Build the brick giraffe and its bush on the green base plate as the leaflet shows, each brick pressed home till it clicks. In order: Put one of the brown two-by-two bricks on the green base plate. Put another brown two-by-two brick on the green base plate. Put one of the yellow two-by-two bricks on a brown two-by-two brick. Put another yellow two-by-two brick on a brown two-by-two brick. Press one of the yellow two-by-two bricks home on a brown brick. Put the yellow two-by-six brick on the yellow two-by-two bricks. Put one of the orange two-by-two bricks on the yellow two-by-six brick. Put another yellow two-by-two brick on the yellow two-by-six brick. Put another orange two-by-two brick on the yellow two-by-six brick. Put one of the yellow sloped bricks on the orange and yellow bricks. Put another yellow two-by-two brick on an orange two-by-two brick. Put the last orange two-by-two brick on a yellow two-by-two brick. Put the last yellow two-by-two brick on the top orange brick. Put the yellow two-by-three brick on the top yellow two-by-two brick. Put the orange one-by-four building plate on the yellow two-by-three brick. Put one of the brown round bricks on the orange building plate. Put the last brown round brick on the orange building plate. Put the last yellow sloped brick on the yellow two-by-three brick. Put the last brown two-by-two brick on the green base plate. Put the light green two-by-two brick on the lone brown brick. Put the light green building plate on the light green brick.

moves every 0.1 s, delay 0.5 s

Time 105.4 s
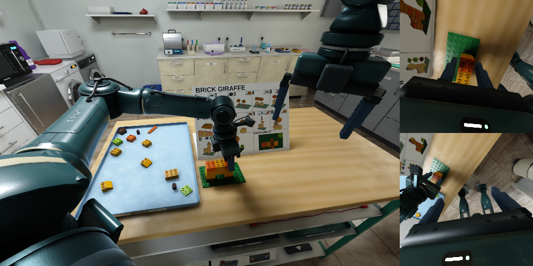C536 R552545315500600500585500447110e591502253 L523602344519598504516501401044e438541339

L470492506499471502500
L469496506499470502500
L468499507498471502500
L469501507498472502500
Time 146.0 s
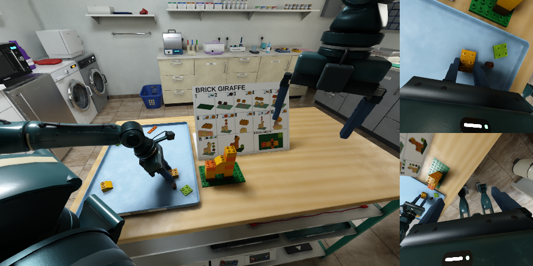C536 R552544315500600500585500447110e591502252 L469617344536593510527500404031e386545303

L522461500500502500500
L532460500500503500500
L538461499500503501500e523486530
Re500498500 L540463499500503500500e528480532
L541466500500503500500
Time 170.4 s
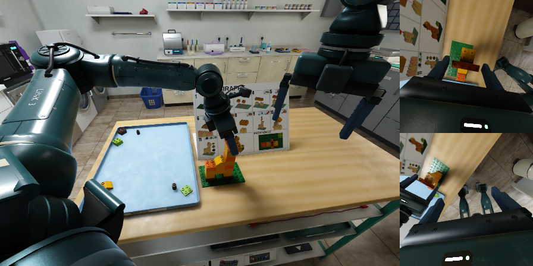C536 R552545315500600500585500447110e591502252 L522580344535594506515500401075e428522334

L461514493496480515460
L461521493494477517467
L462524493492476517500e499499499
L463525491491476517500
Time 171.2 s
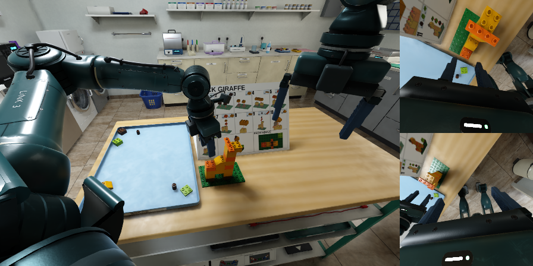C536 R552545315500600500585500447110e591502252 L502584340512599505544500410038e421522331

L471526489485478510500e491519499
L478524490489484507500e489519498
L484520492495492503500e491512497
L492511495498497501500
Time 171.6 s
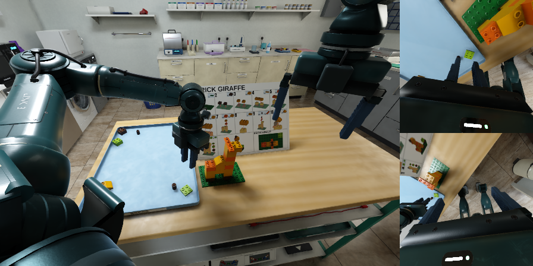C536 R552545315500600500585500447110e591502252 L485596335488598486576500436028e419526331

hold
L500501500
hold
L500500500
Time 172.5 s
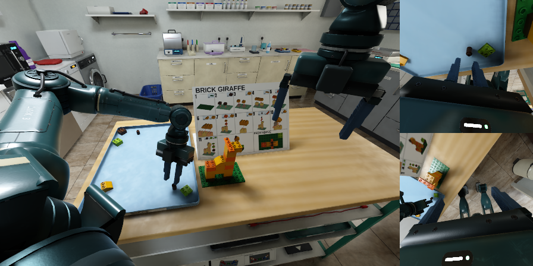C536 R552545315500600500585500447110e591502252 L474608330484593466590500456028e415533330

L501517500e502512502
L500510501
L500504500
hold
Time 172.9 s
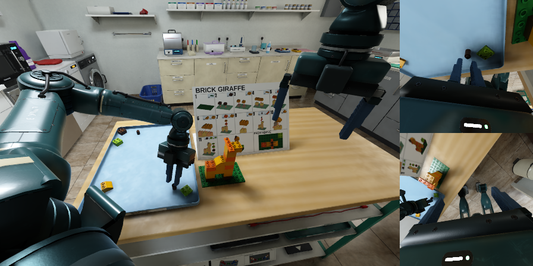C536 R552545315500600500585500447110e591502253 L475611330484593466590500456020e416534331

L500501500
L500501500500500500480
L500500500
hold
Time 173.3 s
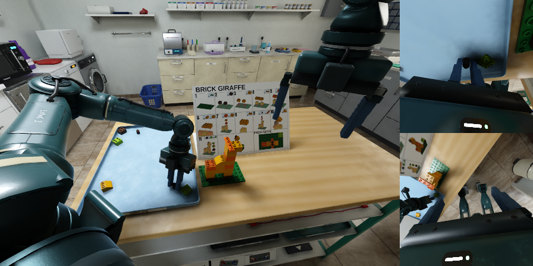C536 R552544315500600500585500447110e591502252 L475617330484593466590500456020e417537332

hold
hold
hold
L504486505
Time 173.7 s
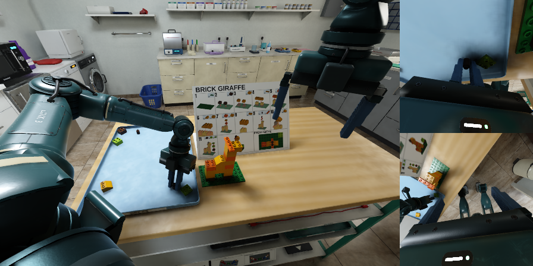C536 R552544315500600500585500447110e591502252 L475617330484593466590500456015e417537332

L509472511500498500500
L517464513500492500500
L523461513500487501500
L529461514500485501500
L533463514500485500500e519484506
L535466512500485500500e523482506
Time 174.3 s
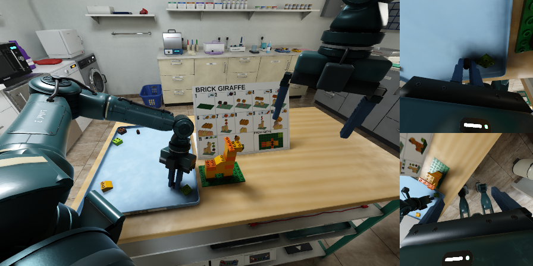C536 R552544315500600500585500447110e591502252 L476613332484593466590500457015e418535332

L536466512500484500500
L537468512500484500500
L539469512500485499500
L539472511501486499500
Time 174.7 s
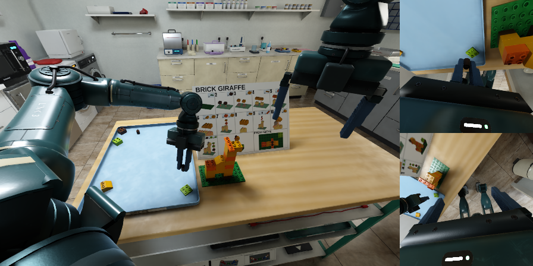C536 R552544315500600500585500447110e591502252 L485598337489593464596500472015e422531333

L536476510501487500500
L529485508500491500500
L521494506500495500500
L511501503
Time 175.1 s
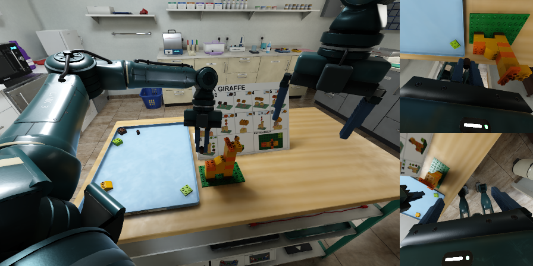C536 R552545315500600500585500447110e591502253 L501583342498593462600501495015e433525336

L503504501
L500503500
hold
hold
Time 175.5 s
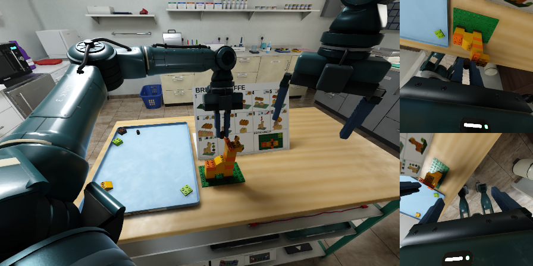C536 R552545315500600500585500447110e591502253 L516573347504593463599500513015e445521337

L502500494
L504499490499500499500e500496499
L504500492
L501502496
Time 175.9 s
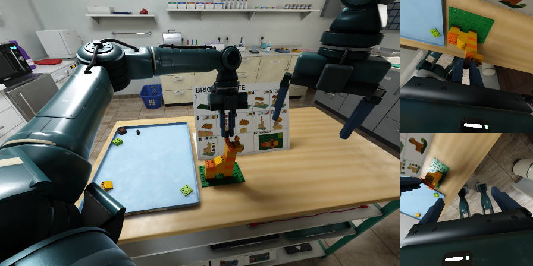C536 R552545315500600500585500447110e591502252 L519574347505593463599500515015e448521337

L500503499
L500502500
L500502500
L500504500
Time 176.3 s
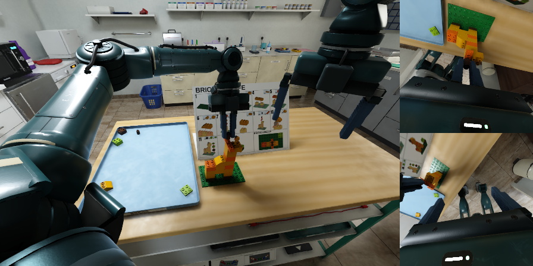C536 R552545315500600500585500447110e591502252 L520574345506592462599500515015e448520337

L500507500
L500508499
L500508499
L500508499500500501500
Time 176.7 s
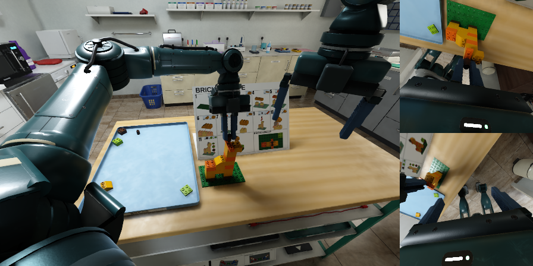C536 R552545315500600500585500447110e591502252 L520575344506592462599500515015e448521337

L500506500
L499504500
hold
L500504500
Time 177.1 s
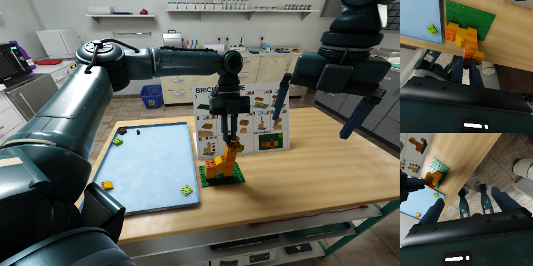C536 R552545315500600501585500447110e591502253 L520575344506592463599499515015e448521338

hold
hold
L500500500
L500497500
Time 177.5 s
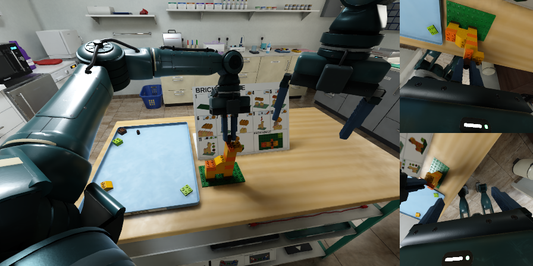C536 R552545315500600500585500447110e591502253 L520575344506593463599500515015e448521338

hold
L500498500
hold
hold
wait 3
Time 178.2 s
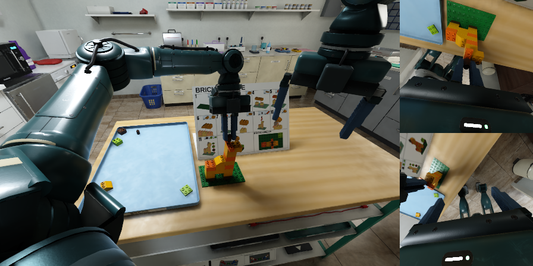C536 R552545315500600500585500447110e591502252 L520575344506593463599500515015e448521337

L500500501
L500501501
L500503500
L500504500
L500504500
L500506499
L500509499
L500508499
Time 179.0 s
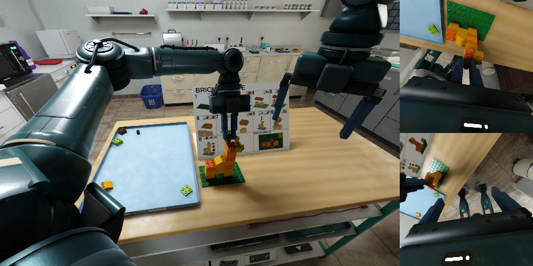C536 R552545315500600500585500447110e591502252 L520575344506593463599500515015e448521337

L500507499500500500500
L500504500
L499502500
hold
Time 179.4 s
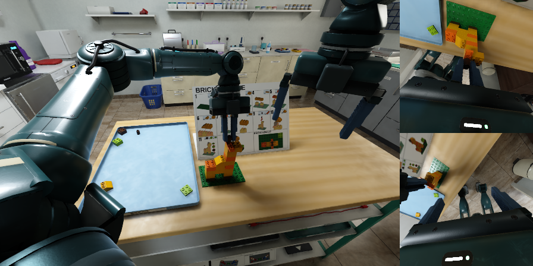C536 R552545315500600501585500447110e591502253 L520576344506593463599500515015e448522338

L500502500
hold
hold
L500502500500500500513
hold
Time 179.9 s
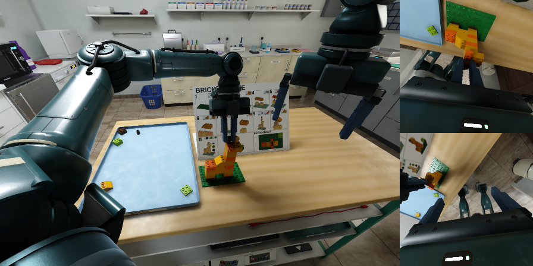C536 R552545315500600500585500447110e591502253 L520576344506593463599500515015e448522338

hold
hold
R502500498 L499497501
R511500491 L494487504500501500500
R522500483 L487477508500503500500
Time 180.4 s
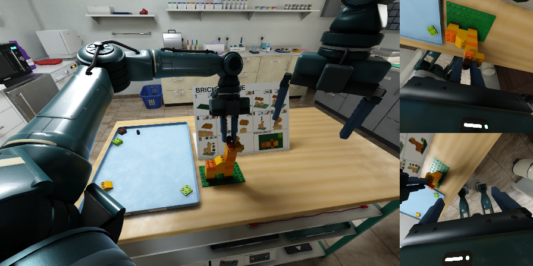C536 R552545315500600500585500447110e591502253 L520577344506593463599500515024e448522338

R530500476 L477482513500509500500e490493497
R535500472 L469492518500516500500e489498498
R537500471 L465501521500518500500e490503500
R537500470 L464506522500519501500
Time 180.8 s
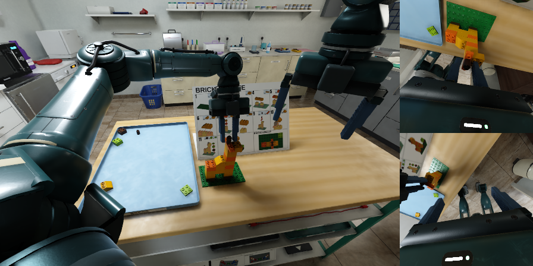C536 R553545315500600500585500447110e592502252 L520576345506593463599500515028e448522338

R537500470 L464508521500519501500
R536500471e520506466 L465509521500518501500
R534500472 L465510522500518501500
R532500474 L465511522500519500500
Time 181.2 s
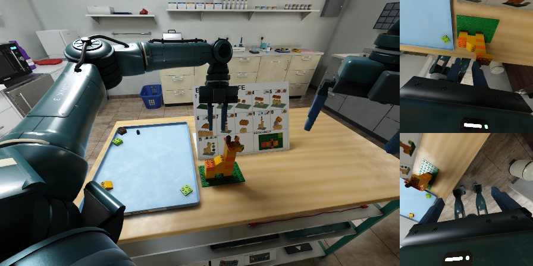C536 R569545302500600501585500447110e605504238 L507570352499593462600499494028e442520337

R526500480 L465511521500519500500
R518500485 L466512521500519501500e491503498
R510500492 L466512521501519501500
L467512521501519500500
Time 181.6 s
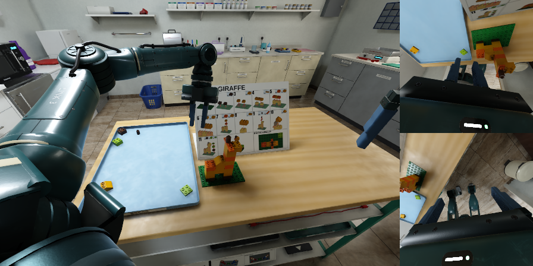C536 R584545290500600501585500447110e615507223 L491574361488592464595500467028e438524337

L466513522500519500500
L466513522500518501500
L466514521500518501500
L467514521500519500500e491504498
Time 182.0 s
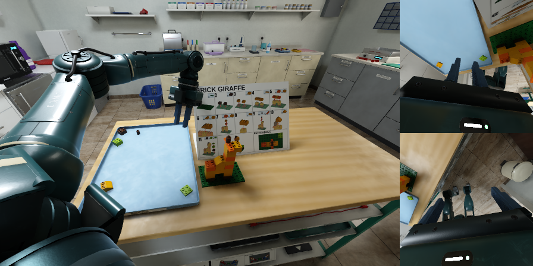C536 R592545283500600501585500447110e618510216 L478579369479592468583500445028e434526337

L467514522500519500500e491503497
L468513522501519500500e490504497
L468514521500519500500e491504497
L467515521500519501500
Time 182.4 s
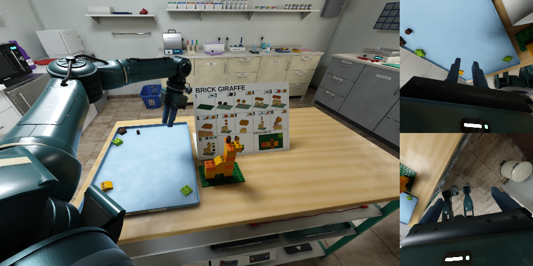C536 R593545283500600501585500447110e618510215 L463584378472593475565500424028e430528336

L468515522500519501500
L469515521500519500500
L469515521501518500500
L469516521501518500500
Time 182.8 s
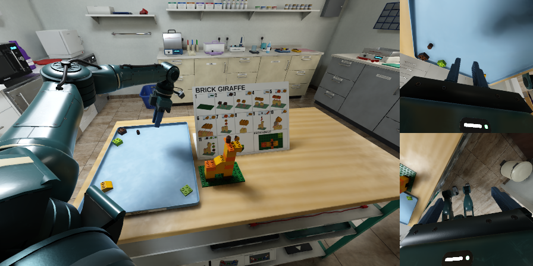C536 R593545283500600501585500447110e618510215 L449590388466593484541500409028e426530335

L469517521500519500500
L470517520500518500500
L476517516500512500500
L483515511500507500500
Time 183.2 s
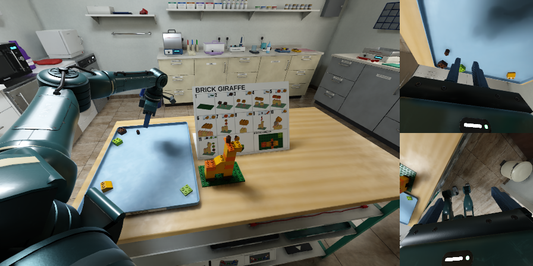C536 R593545283500600501585500447110e618510215 L434597397463593494514499401028e423533334

L492509506
hold
hold
hold
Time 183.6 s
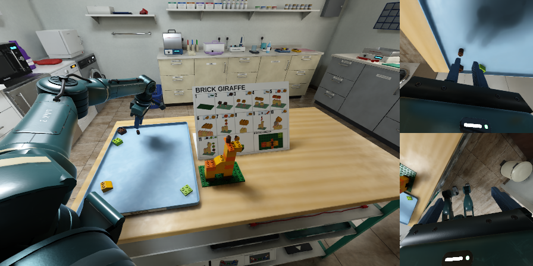C536 R593545283500600501585500447110e618510215 L421604406463593504488500401028e420537333

L501506503
L501513506
L501520505
L500523501e509508504
L500517500
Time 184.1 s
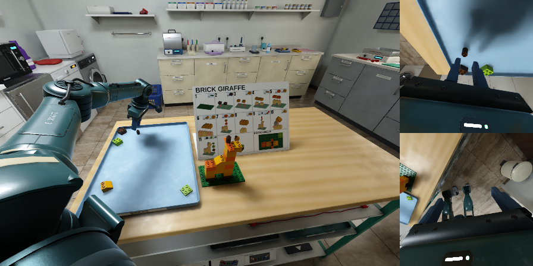C536 R593545283500600501585500447110e618510215 L418608408463593505484500401028e421540334

L500508500
hold
L501501500
hold
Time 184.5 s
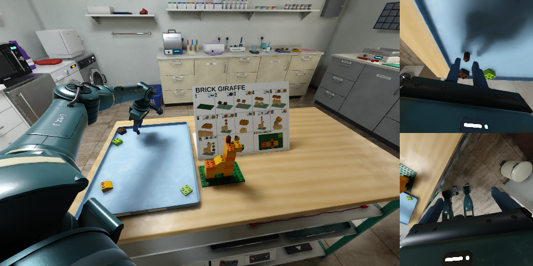C536 R593545283500600501585500447110e618510215 L418614409463593505485500401028e426544336

L500500500500500500472
hold
hold
hold
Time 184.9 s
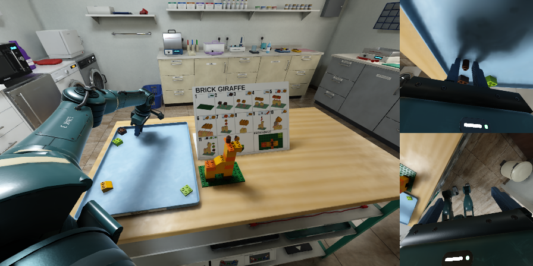C536 R593545283500600501585500447110e618510215 L418618409463593506485500401028e426545336

hold
hold
hold
hold
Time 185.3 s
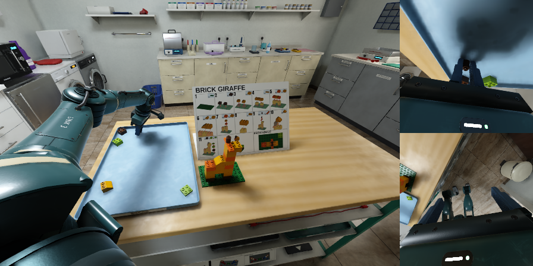C536 R593545283500600501585500447110e618510215 L418618409463593506485500401015e426545336

L507489492500501500500
L515478483500502500500
L521474474500507500500
L525477467500512500500
L527479464500514500500
L529480464499514500500
L532480464499514500500
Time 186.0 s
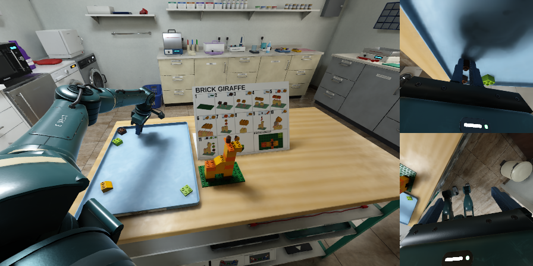C536 R593545283500600500585500447110e618510215 L420615407463593506483500401015e424543335

L534481464499515500500e489495491
L534482465499515500500e493495494
L535483466499515500500e497495497
L537483467499515500500e502494501
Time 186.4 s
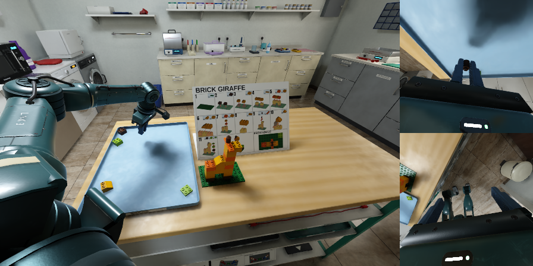C536 R593545283500600500585500447110e618510215 L431605393464592513466501406015e410537328

L539483468499515500500e506493504
L539484469499514500500e511491507
L540484470499514500500e515488509
L542484471499515500500e519486511
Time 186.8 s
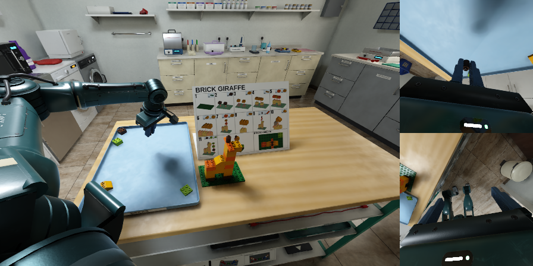C536 R593545283500600501585500447110e618510215 L446596378468592521446501416015e404535323

L542484473499515500500e523485512
L543485474499515500500e526483512
R500500500 L544485475499515500500
L544486477500515500500
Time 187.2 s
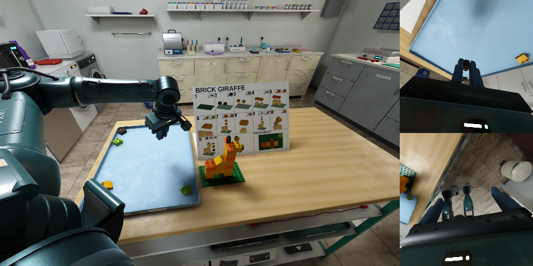C536 R593545283500600500585500447110e618510215 L465588363474592528427500432015e408530325

L545486478500515499500
L546486479499515499500
L547487481499515500500e541484506
L547489484500514500500e541486504
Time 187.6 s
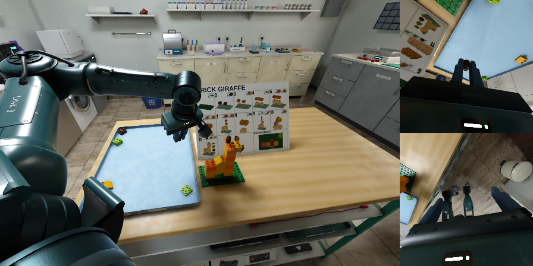C536 R593545283500600500585500447110e618510215 L481582353480593532415500448015e417525329

L545490486500513499500e539488501
L536495490500509499500
L527500494500505500500
L514504498
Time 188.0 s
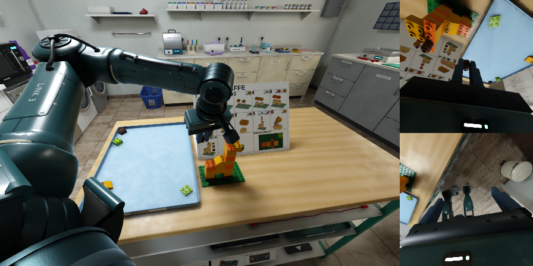C536 R593545283500600501585500447110e618510215 L501575344488593535405500468015e432519334

L505504500
L500502500500500499500
hold
hold
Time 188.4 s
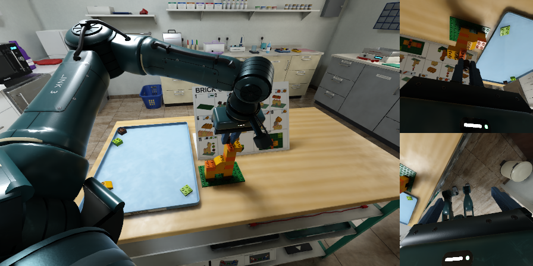C536 R593545283500600501585500447110e618510215 L519572339494593537401500484015e449513335

hold
L498502506500500501500
L496503512
L496504510
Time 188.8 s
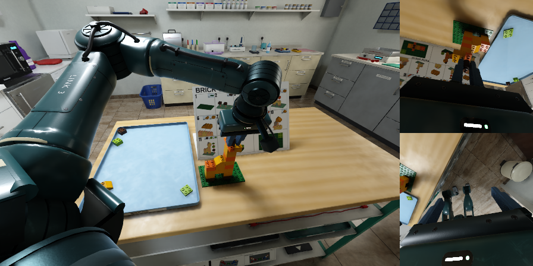C536 R593545283500600501585500447110e618510215 L521573338494593537401500485015e453514335

L498503504
L500502501
L500502500
L500503500
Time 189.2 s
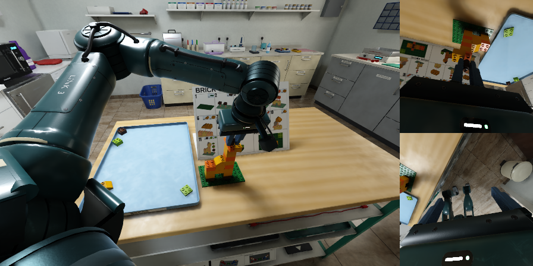C536 R593545283500600501585500447110e618510215 L521574340494593537401499485015e452514335

L500504500
L500506500
L500508501
L499508501
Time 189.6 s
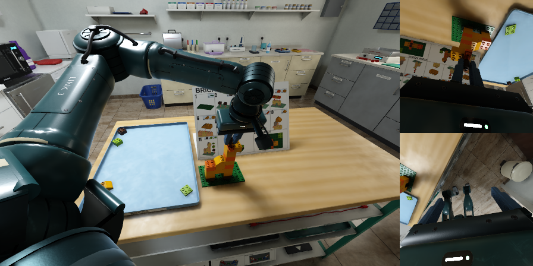C536 R593545283500600501585500447110e618510215 L520575342494593537401499485015e451515336

hold
L500506500
L500504500
hold
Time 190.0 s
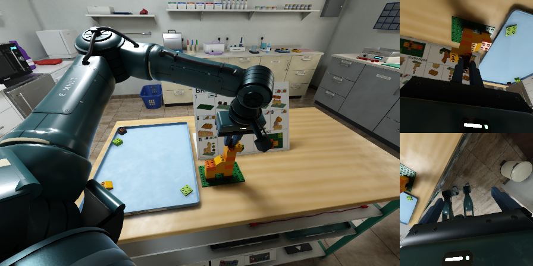C536 R593545283500600501585500447110e618510216 L520576342494592538401500485015e451516336

hold
L500500500
L500497500
hold
L500498500
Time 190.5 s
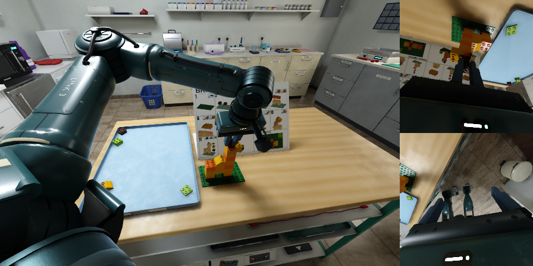C536 R593545283500600501585500447110e618510215 L520576342494592538401500485015e451516336

hold
hold
hold
L500500500501500501500
hold
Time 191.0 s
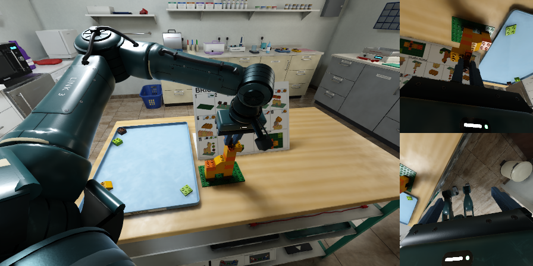C536 R593545283500600501585500447110e618510215 L520575342494593537401499485015e451516336

hold
L500501500
L500502500
L500503500
L500504500
